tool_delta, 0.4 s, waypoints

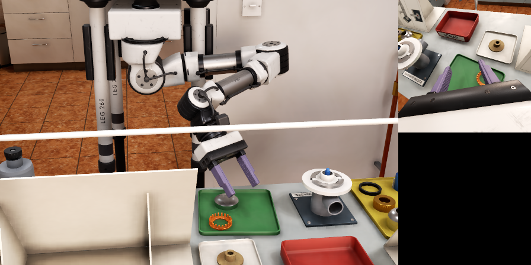R 96 572 971, 48 64 -60, -78 0 -63, 63. Camera 663, 0 41 91, 100 0 0

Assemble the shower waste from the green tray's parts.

R459550499500501500500
